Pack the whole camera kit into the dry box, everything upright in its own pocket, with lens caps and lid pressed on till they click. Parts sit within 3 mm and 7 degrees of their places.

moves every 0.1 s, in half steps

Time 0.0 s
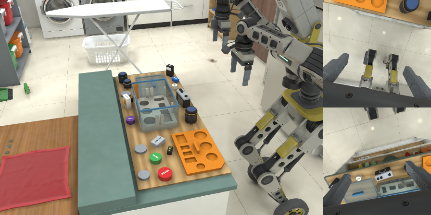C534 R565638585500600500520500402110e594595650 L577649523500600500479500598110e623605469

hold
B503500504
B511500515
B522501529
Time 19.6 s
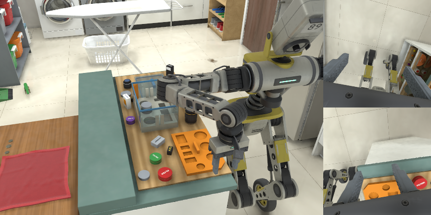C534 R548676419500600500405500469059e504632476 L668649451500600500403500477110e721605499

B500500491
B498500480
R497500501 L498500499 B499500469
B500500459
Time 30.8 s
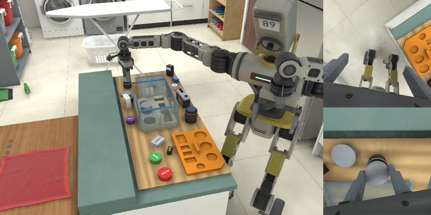C534 R446701618500600500456500590045e518645619 L587649443500600500417500556110e658605436

R500516500
R500518500
R500524500
R500530500
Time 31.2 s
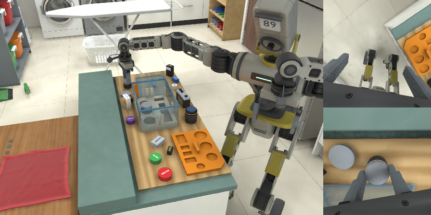C534 R446704619499600500456500590045e518646619 L588649442500600500417500556110e658604436

R500520500e498508499
R500504500e500508500
R500484500
R500466500
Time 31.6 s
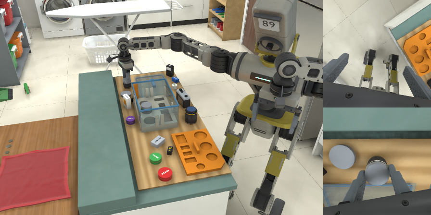C534 R446702619500600500456500590045e519646619 L587649443500600500417500556110e658605436

R503470499
hold
hold
hold
R507478483
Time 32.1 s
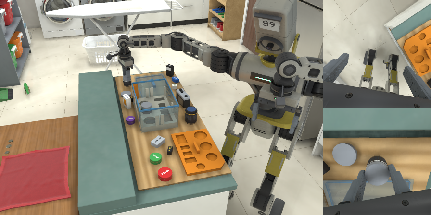C534 R446700619500600500456500590045e519646619 L587649443500600500417500556110e658604436

R517458463
R527440448
R531430439e513498509
R533424436e505488503
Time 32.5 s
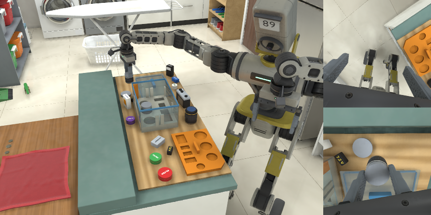C534 R452688608499600500456500590045e522644621 L587649443500600500417500556110e658604436

R533424433e504464501
R535428430e506452499
R537434426e505450496
R540450418e506448494
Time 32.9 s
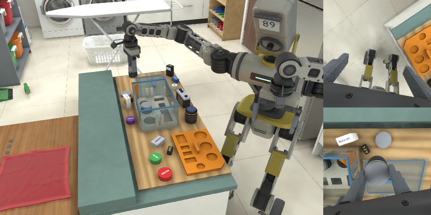C534 R459672593499600500456499590045e523635621 L587649443500600500417500556110e658605436

R545470410e504448491
R548488407e499462490
R545500410
R534506427498500499500
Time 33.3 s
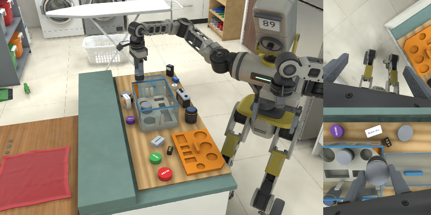C534 R469668573499600501456499590045e523627619 L587649443500600500417500556110e658604436

R525506447
R514502471
hold
hold
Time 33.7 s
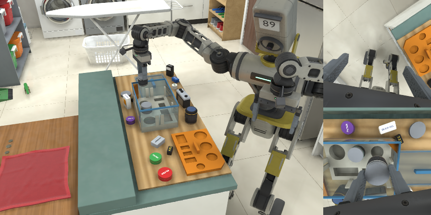C534 R473669566500600500456500590045e521628618 L587649443500600500417500556110e658604436

hold
hold
R500522500
R500548500
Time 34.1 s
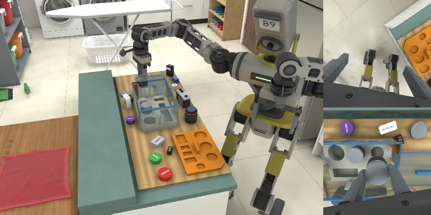C534 R473672566500600500456500590045e521628618 L587649443500600500417500556110e658604436

R500570500
R500582500
R500584500
R502576501
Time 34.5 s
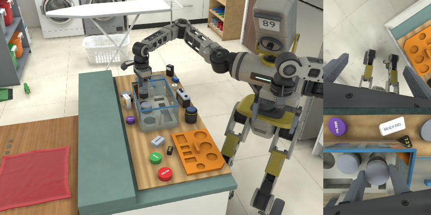C534 R473690566500600500456500590045e522628619 L587649443500600500417500556110e658604436

R502558501
R500540500
R500530500e496510499
R500526500
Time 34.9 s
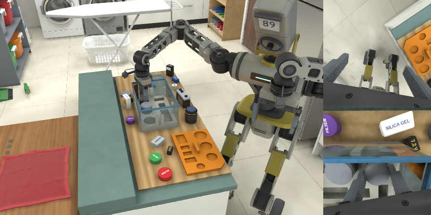C534 R473699566500600500456500590045e521629618 L587649443500600500417500556110e658605436

R500524500
R500522500
R500514500
hold
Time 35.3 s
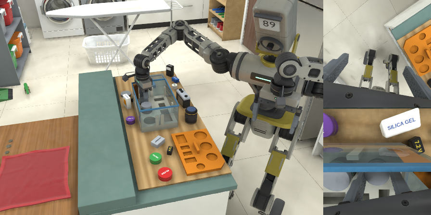C534 R473703566500600500456500590045e520630618 L588649443500600500417500556110e658604436

hold
R500500500
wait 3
R500500500500500500510
R500500500500500500508
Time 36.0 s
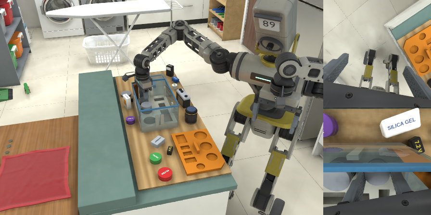C534 R473703566500600500456500590054e520630618 L587649443500600500417500556110e658605436

hold
hold
hold
R500484500
R500464500
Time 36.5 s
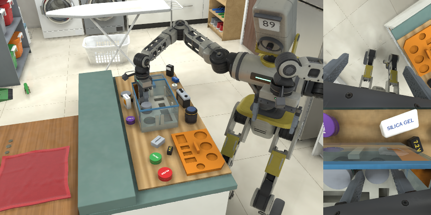C534 R473701566500600500456500590053e520630618 L587649443500600500417500556110e658605436

R500440500
R500422500
R500418500
R500422500
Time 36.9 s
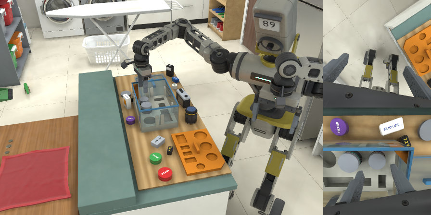C534 R473686566500600500456500590053e522628619 L587649443500600500417500556110e658605436

R500436500e497502498
R500454500e496508499
R500476500e495502497
hold
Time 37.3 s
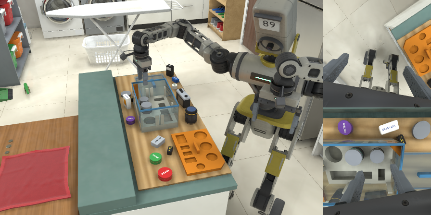C534 R473675566500600500456500590053e522628619 L587649443500600500417500556110e658605436

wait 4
R499500502
hold
hold
hold
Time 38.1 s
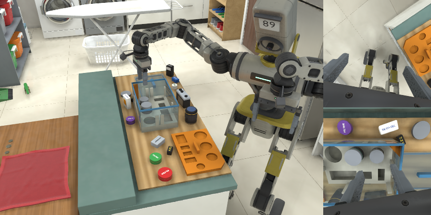C534 R473675566500600500456500590053e522628619 L587649443500600500417500556110e658605436

B500500498
B500500490
B500500477
B500500463
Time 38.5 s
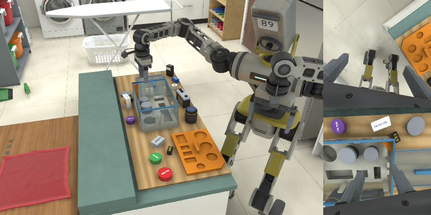C534 R474675571500600500459500591053e525628622 L584649444500600500419500559110e655605434

R501502503 L499500502 B500500451
B500500442
R501500503 L497500501 B500500435
B500500429
